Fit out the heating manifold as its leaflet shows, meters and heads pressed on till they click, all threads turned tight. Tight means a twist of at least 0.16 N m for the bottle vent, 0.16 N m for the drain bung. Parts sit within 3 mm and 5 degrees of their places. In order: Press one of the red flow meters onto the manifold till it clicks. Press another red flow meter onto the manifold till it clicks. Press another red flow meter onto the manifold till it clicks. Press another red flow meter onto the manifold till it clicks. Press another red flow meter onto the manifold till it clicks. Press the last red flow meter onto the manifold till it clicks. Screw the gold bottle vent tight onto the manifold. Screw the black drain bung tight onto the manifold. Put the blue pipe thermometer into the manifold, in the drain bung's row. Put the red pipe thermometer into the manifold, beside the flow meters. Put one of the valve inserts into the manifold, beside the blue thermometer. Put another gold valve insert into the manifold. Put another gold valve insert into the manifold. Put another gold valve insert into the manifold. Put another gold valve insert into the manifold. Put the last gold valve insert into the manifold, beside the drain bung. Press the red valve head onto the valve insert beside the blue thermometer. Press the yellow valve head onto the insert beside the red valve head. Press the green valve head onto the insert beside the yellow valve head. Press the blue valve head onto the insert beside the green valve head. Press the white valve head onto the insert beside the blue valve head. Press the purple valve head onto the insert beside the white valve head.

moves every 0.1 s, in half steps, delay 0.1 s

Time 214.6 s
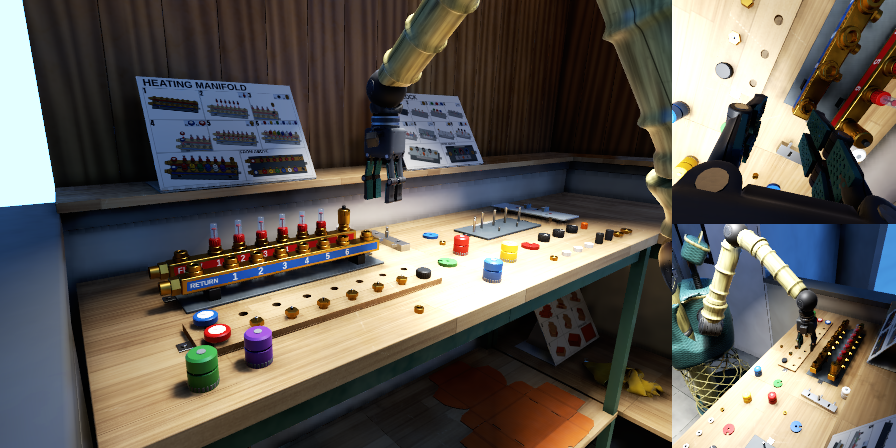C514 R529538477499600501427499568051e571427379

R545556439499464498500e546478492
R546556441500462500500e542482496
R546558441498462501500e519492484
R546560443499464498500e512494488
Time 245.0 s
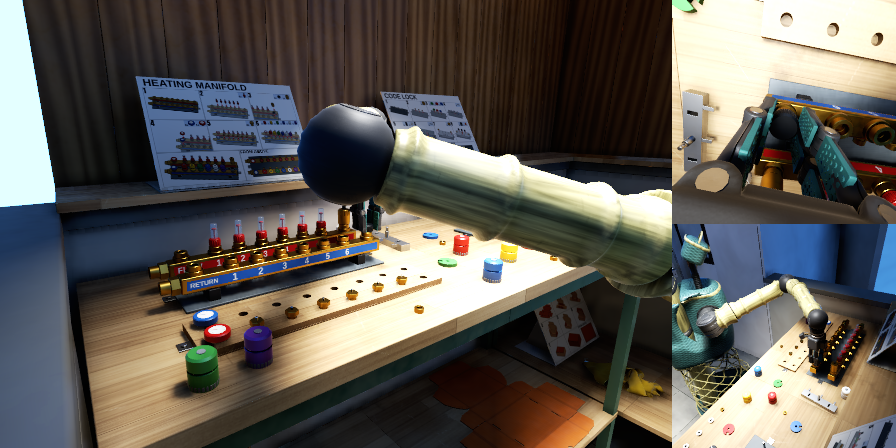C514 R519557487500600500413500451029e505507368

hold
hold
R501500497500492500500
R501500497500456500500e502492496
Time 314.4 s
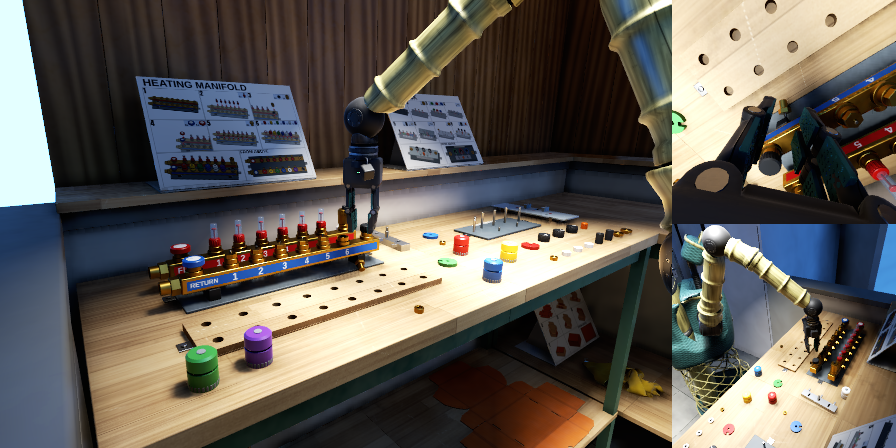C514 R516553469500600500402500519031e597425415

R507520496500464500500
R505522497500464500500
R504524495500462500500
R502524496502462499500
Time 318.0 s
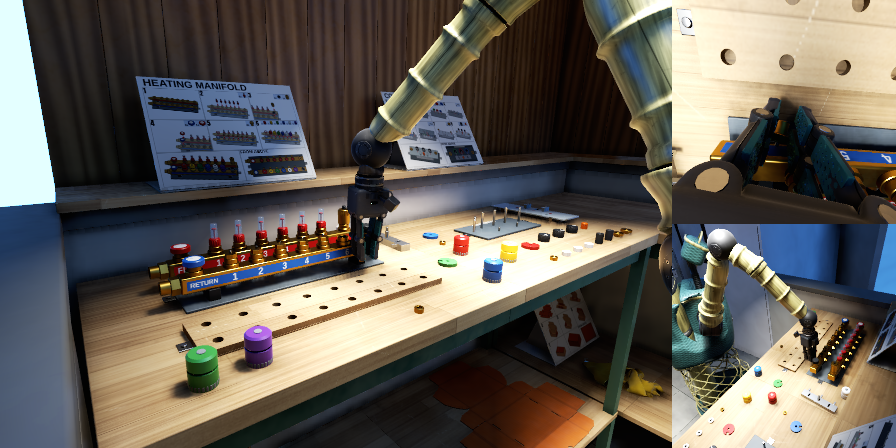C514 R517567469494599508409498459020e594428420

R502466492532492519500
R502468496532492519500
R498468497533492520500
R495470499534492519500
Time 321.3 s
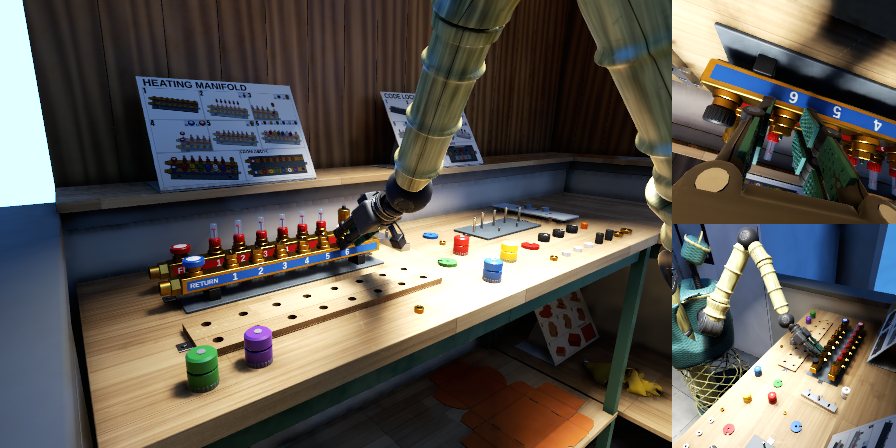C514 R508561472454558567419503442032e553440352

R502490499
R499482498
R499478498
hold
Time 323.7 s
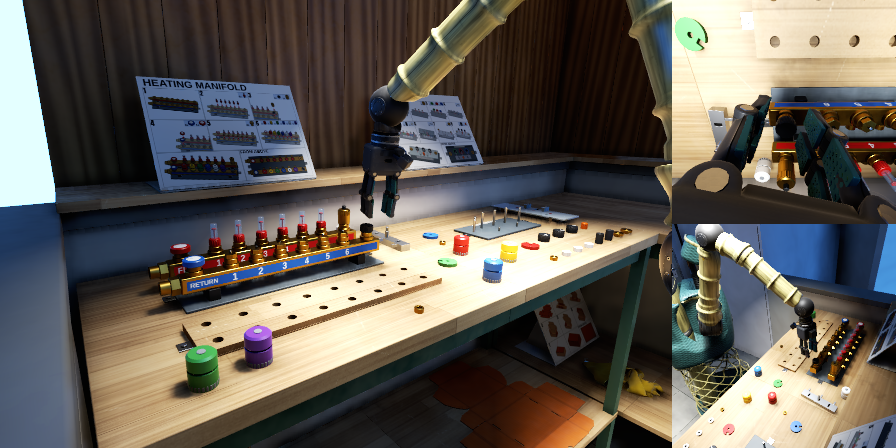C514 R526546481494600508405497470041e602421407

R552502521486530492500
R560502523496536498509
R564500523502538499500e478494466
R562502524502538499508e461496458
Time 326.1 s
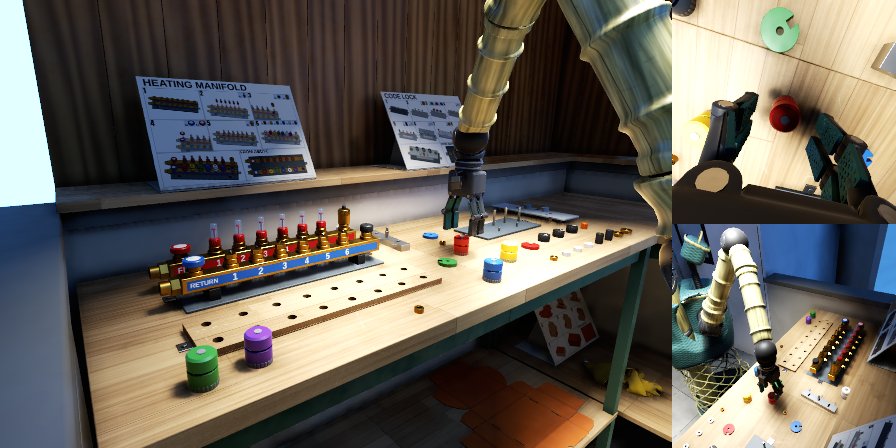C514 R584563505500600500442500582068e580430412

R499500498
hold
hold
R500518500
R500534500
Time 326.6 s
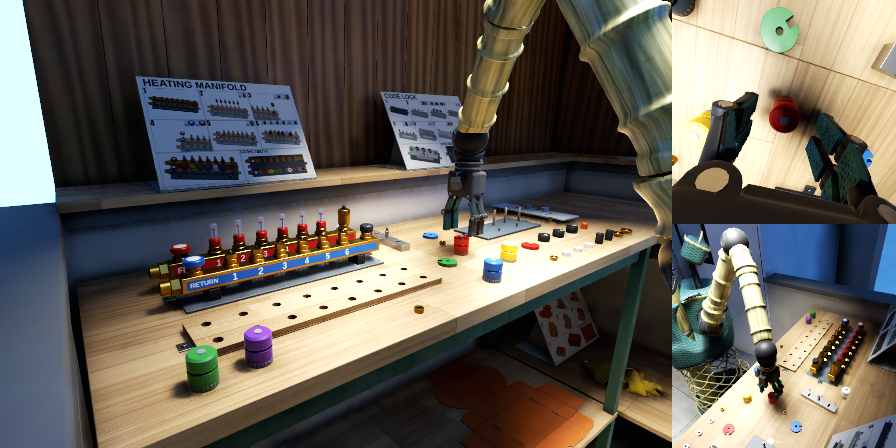C514 R584564505500600500442500581068e580430412

R501540502
R500536500500500500485
R499524498e493510516
R499512498
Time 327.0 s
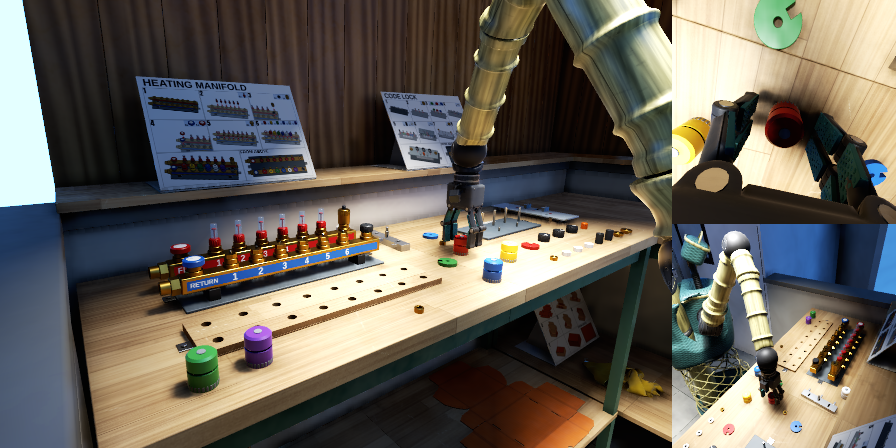C514 R584572505500600500442500582062e580432417

R500504500
R502500499
hold
R499498498500500500460
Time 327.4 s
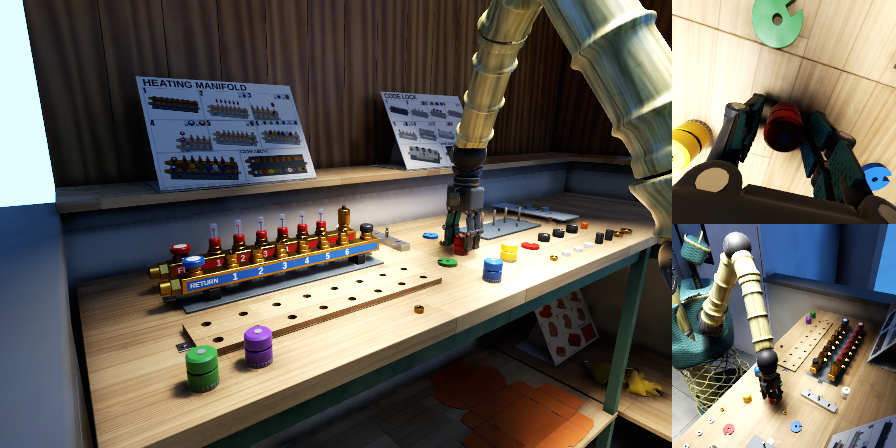C514 R584573505500600500442500582053e579433418

R499500498500500500460
R500500500500500500460
R502500499500500500490
R502498499500500500490
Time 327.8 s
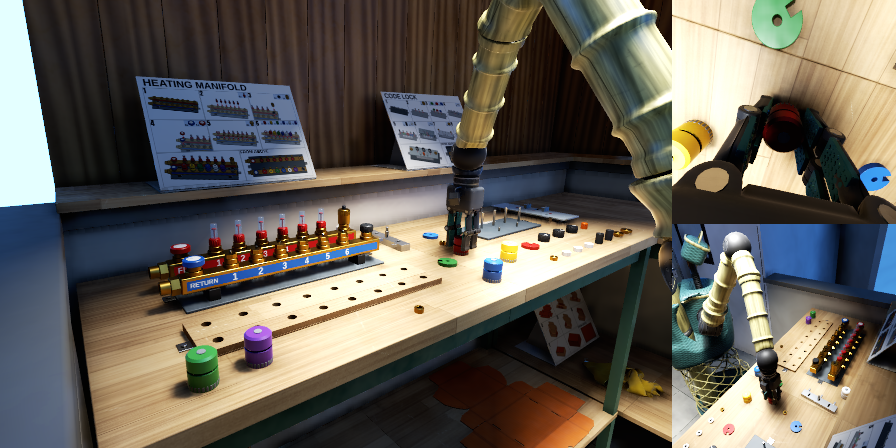C514 R584573505500600500442500582037e579432418

R500488500500500500490
R499472498
R495442496e497486460
R492416493e496480442
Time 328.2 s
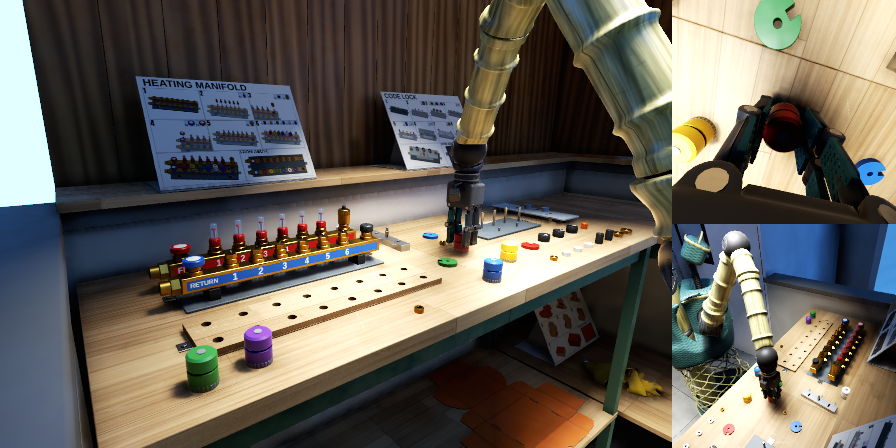C514 R584569505500600500442500582037e580432417

R477402488e494478430
R463402480e489482425
R444414472e479488424
R428428463e474494427
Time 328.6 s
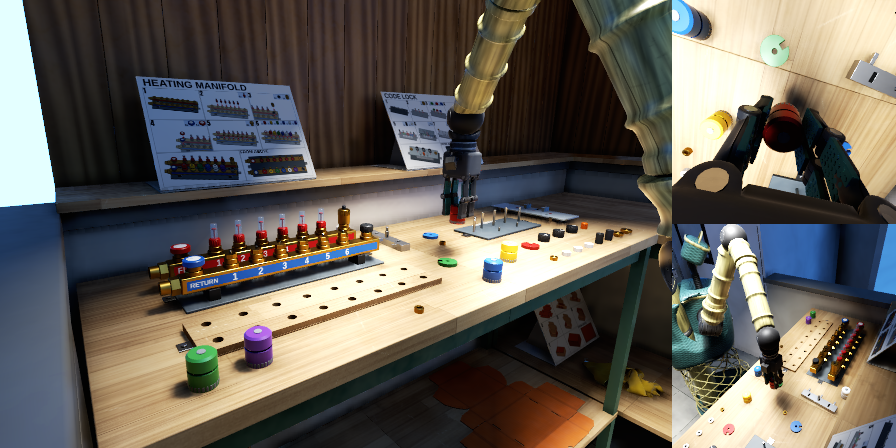C514 R578549502500600500442500582037e579427402

R413446458e469502430
R407460455e465506437
R403472452e463510441
R400482452e464512447
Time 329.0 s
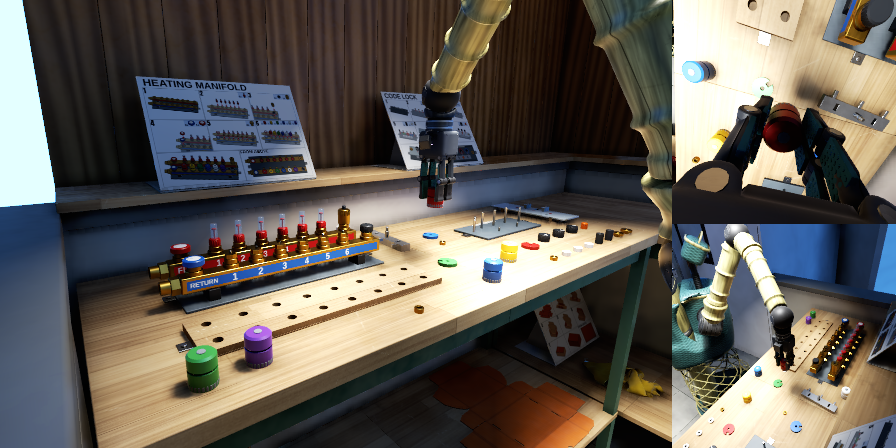C514 R559538492500600500442500582037e572427386

R400488452e464516449
R400494452e466518453
R399498450e465520456
R398500448e464522458
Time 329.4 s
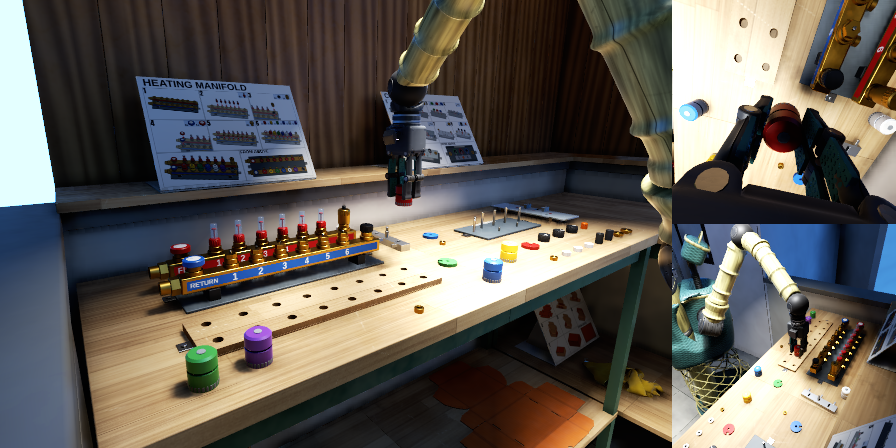C514 R538536481501600500442500582037e563431374

R399504450e463522461
R399506450e464524463
R399508450e466526466
R399508450e466528469
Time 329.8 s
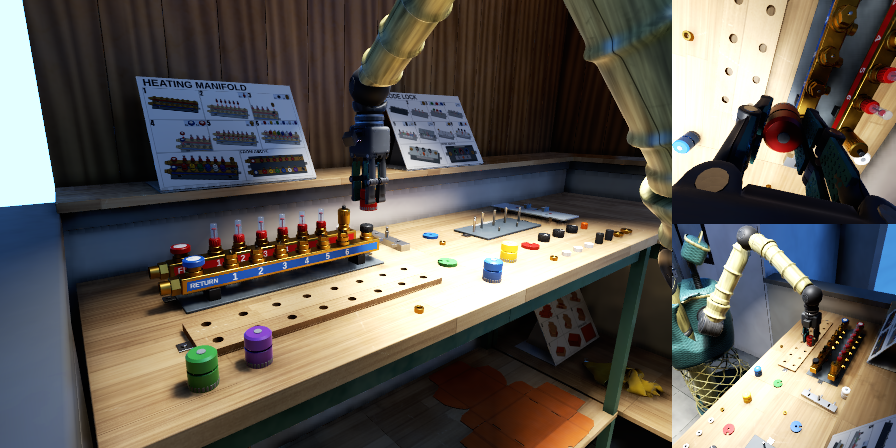C514 R516536470501600500442500581037e555436365

R400508452e465530472
R398510453e466530473
R397512451e465532476
R399512450e466532478
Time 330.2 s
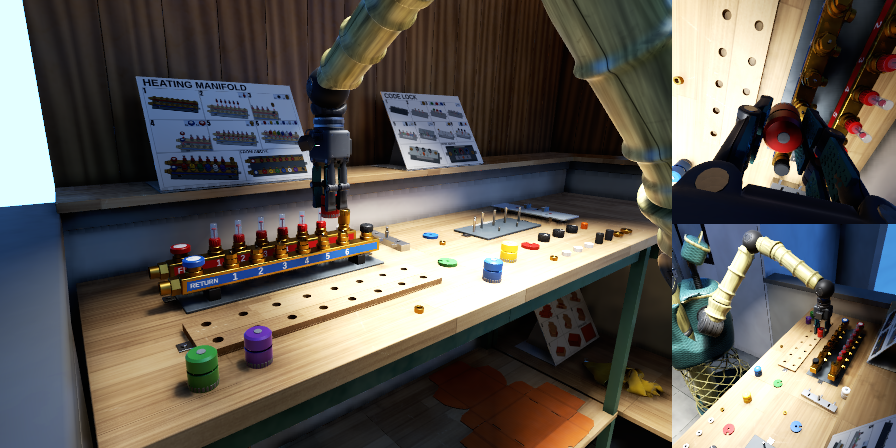C514 R494538459501600500442500581037e547443358

R399514450e466534481
R400514452e466536485
R398516453e467536487
R400516452e466538490
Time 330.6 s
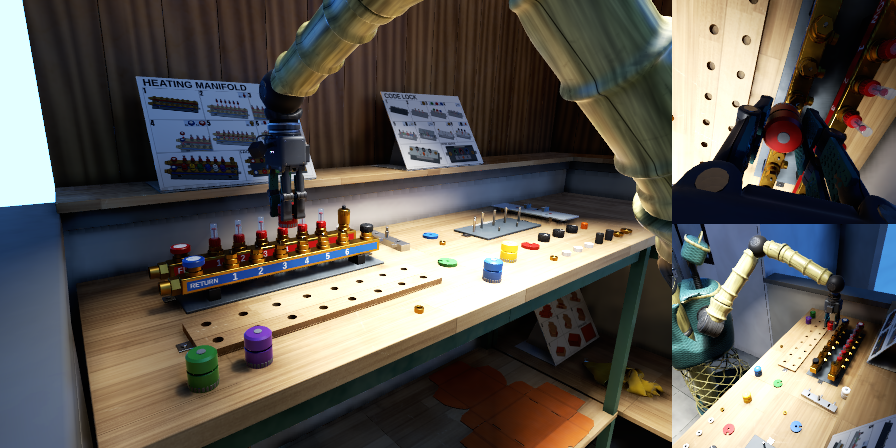C514 R473541448501600500442501581037e540451354

R403518452e465538492
R410520457e467538496
R430524467
R455526478
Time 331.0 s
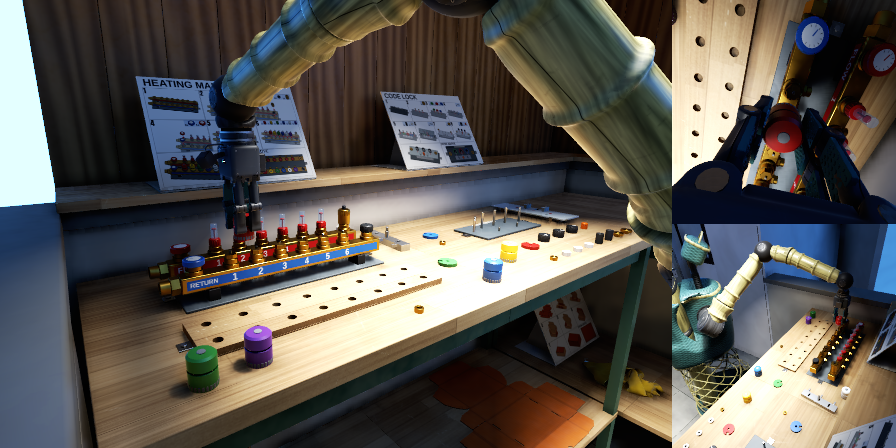C514 R453545438501600500442501581037e532460352

R478516490
hold
hold
hold
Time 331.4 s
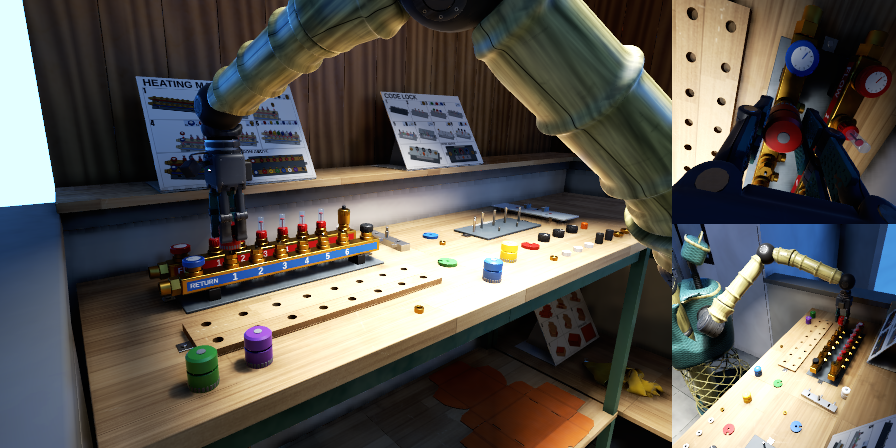C514 R448548436500600500442500581037e529463352

hold
hold
hold
R501498502
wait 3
R499504498
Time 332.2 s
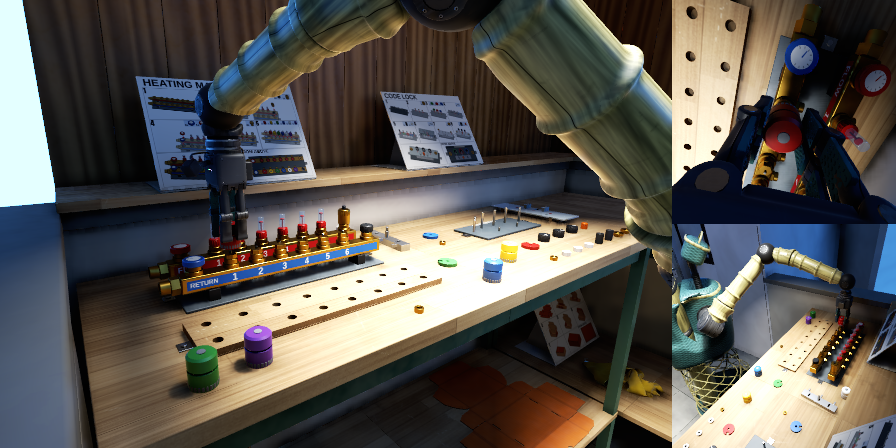C514 R449548436500600500442500581037e529463352

R499510498
R499516498
R499518498
R502518499
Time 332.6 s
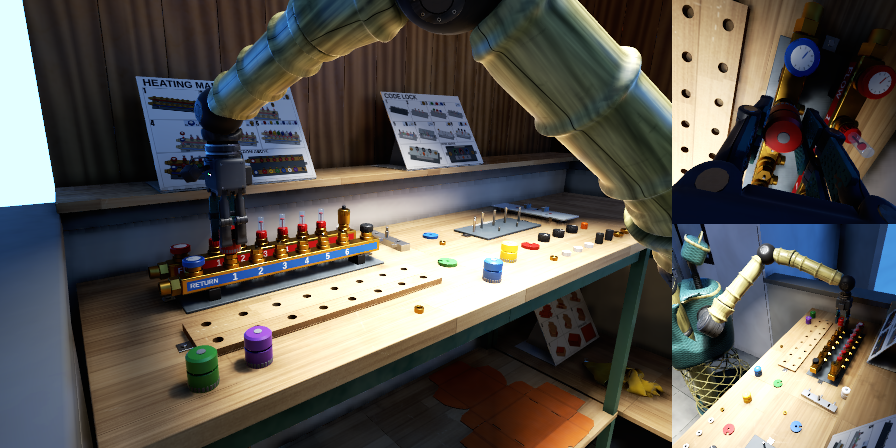C514 R448550436500600500442500581037e529463352

R502516499
R500516500
R500518500e493512495
R502522499e492512493
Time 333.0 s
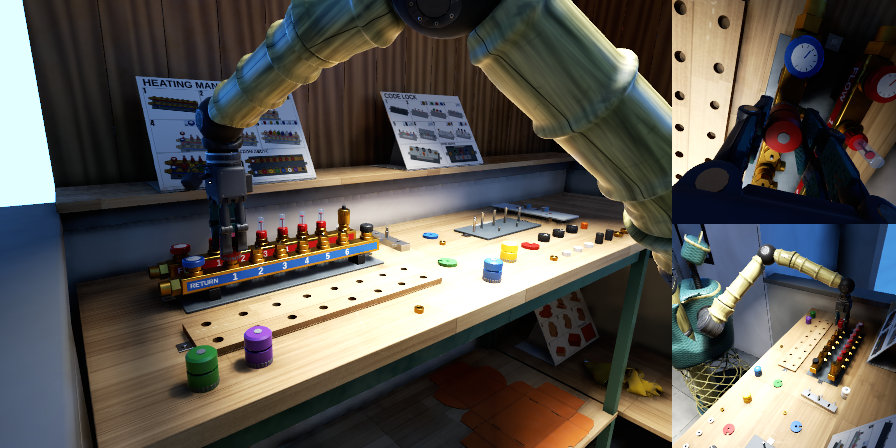C514 R448554436500600500442500581037e528465352

R500524500502500499500
R500526500
R500528500
R500526500
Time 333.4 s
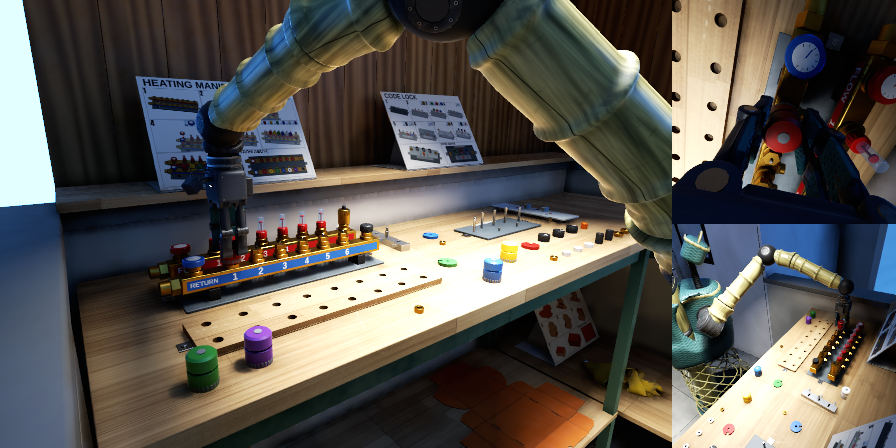C514 R448556436499600501442499581037e527465352

hold
R500516500
R500508500
R502502499
R502496499
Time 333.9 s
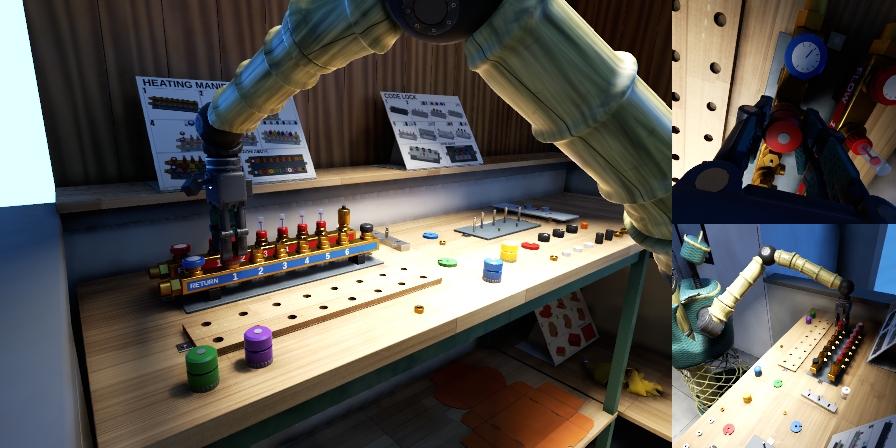C514 R448556436500600500442500581037e527466352

R502494499
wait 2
R502498499
R502502499500500500519
hold
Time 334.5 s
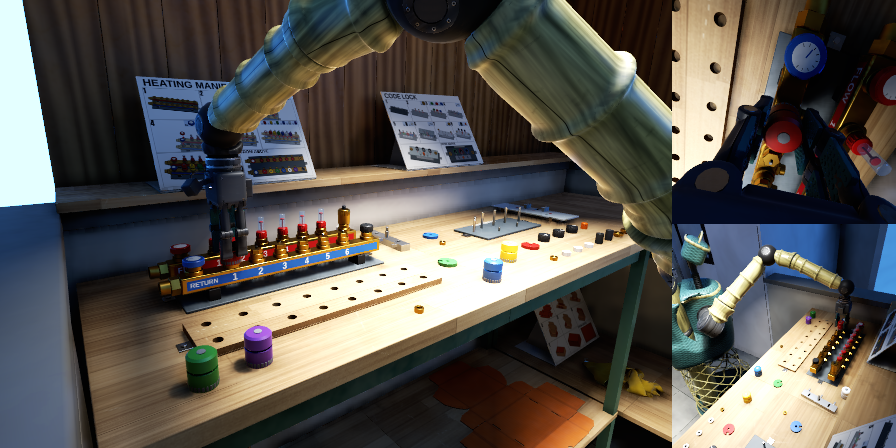C514 R448556436500600500442500581037e527465352

R500502500
hold
R500496500
R504472500
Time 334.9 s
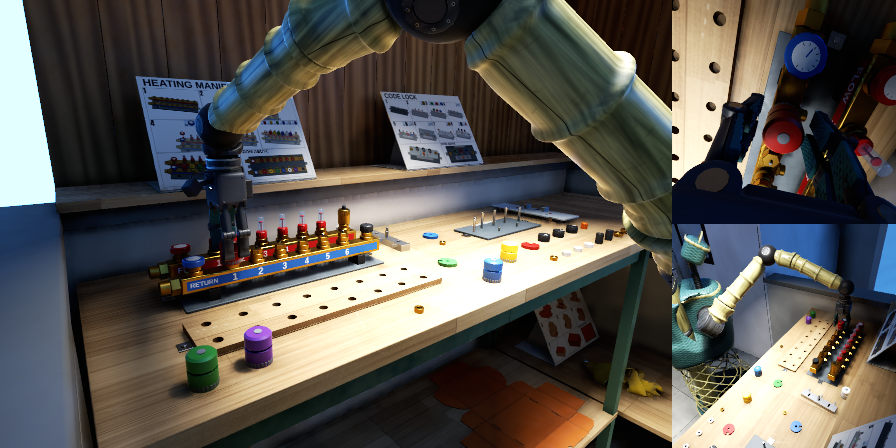C514 R448556436500600500442500581056e527465352

R511444503500502500500e516482495
R531422510500504500500e525470492
R553418515500506500500e535458493
R576432523500506500500e551440505
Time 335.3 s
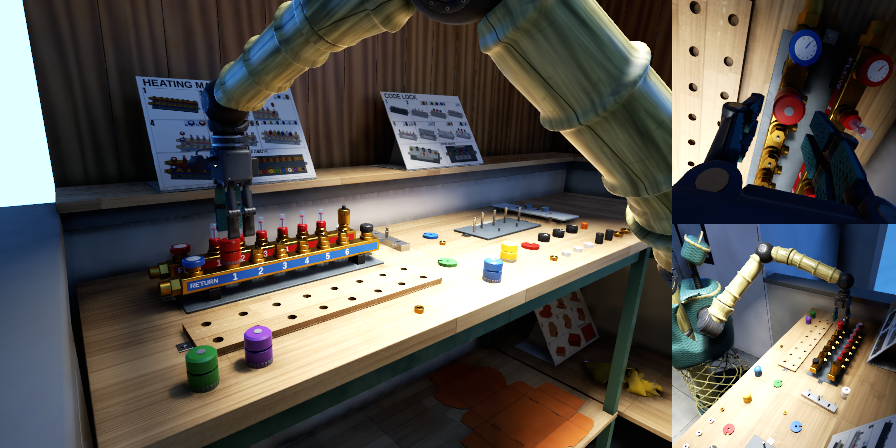C514 R454541438500600500444500583056e533458351

R591452528500506500500e562432515
R598470533499506498500e554444510
R602484533499506498500e545458502
R601492531499506498500e538466498
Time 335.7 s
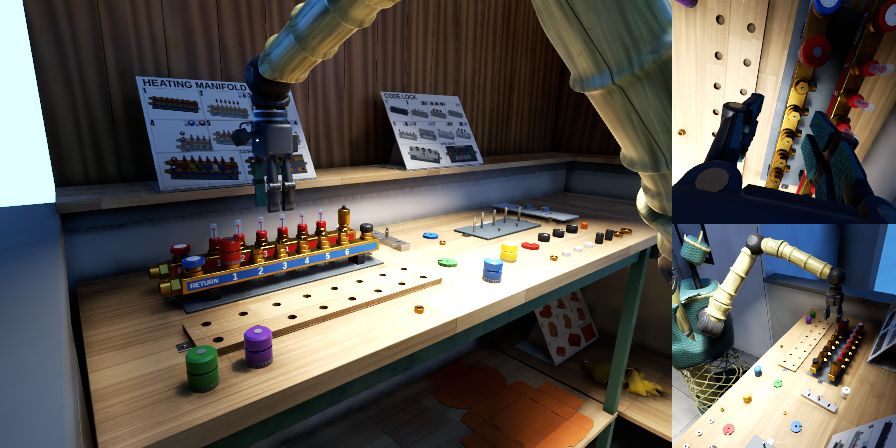C514 R472534445500600500448500585056e543448352

R604498532499506498503e537470499
R603502535502506499500e534472503
R603506535502506499500e534474506
R602508533501506497500e531476510
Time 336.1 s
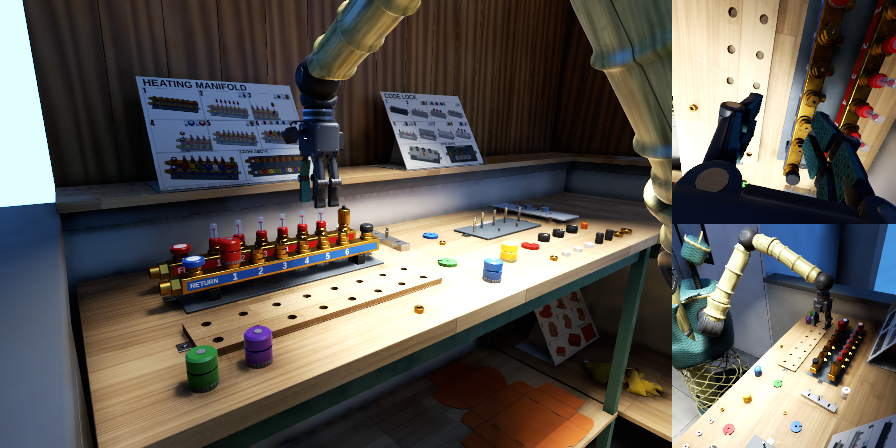C514 R494534452499600500451500587059e551441353

R604512532501506497504e529476513
R602514533499506498500e528478516
R602514533499506498500e527480519
R602516533502506499500e526480522
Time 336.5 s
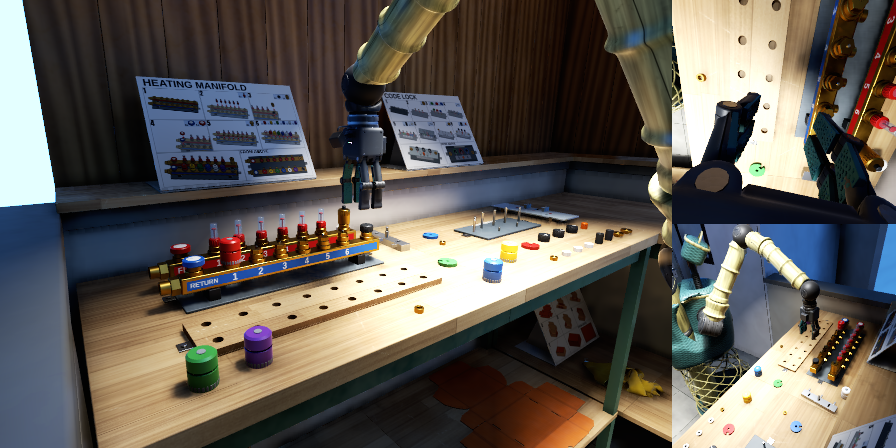C514 R517537460499600499456500590063e559435356

R602516533502506499504e526480524
R602516533502506499500e526482529
R602518533501506497500e526482533
R602520533501506497500e527484538
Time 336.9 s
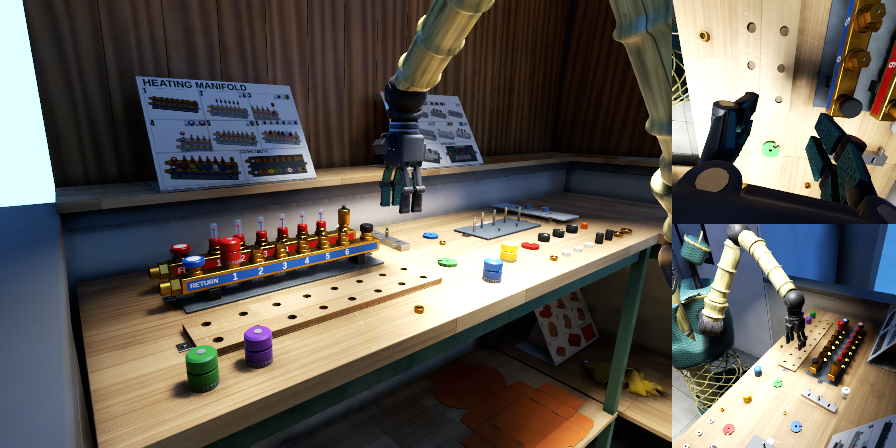C514 R539540467499600500460500591067e565430362

R601520534502506499500e528484539
R601520534502506499500e527486542
R602520533499506498500e529486546
R601522531499506498500e528488548
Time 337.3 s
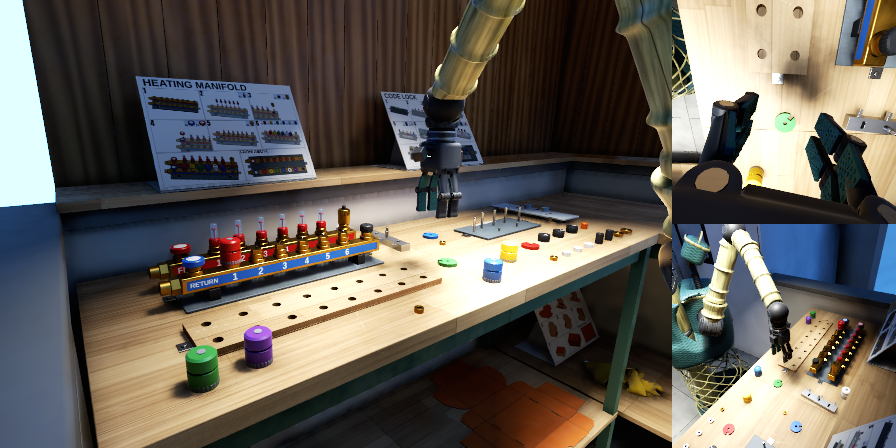C514 R561545475499600500464500593067e572426371

R601524531501506497500e524492549
R601522534502506499500e497504546
R600524532502506499500e494506550
R598526533501506497500e508504558
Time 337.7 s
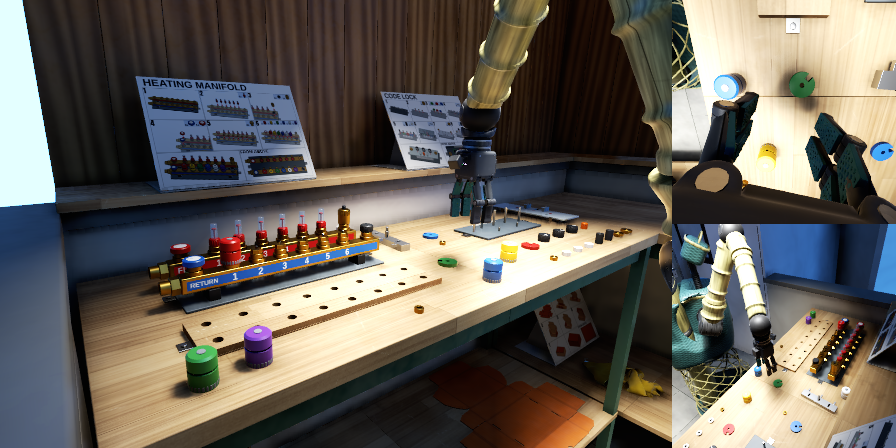C514 R583550482499600500468500595067e577424382

R600528532501506497500e497512562
R597534531501506497500e498514564
R583538528501506497500e516508567
R560540520e523506559
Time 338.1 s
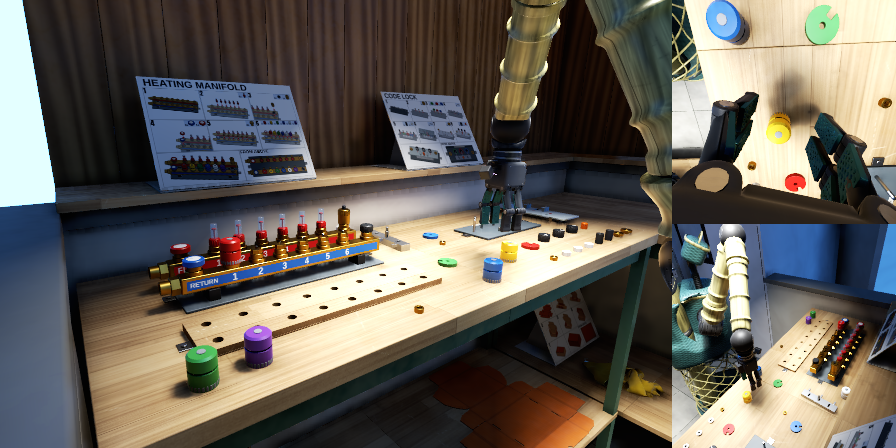C514 R603557489499600499472501596067e579426395

R538538513e515504545
R515522505e502504524
R503506501
R500498500502500499500
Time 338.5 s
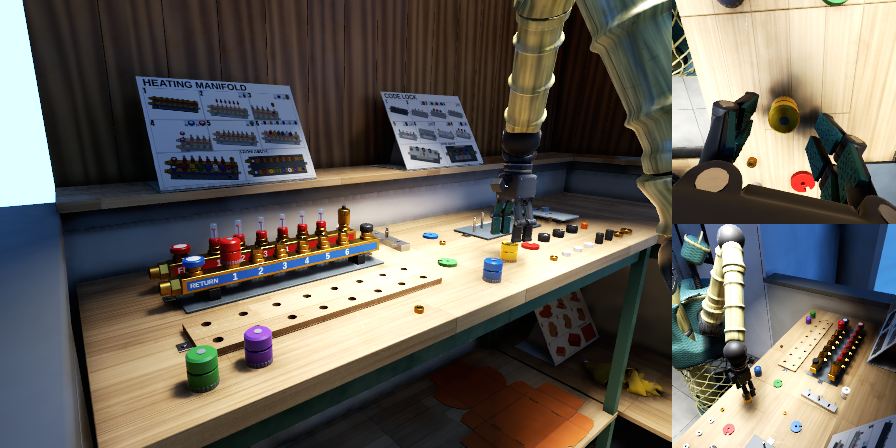C514 R610564492500600499473501596067e583427406

hold
R500502500
R502518499
R502532499
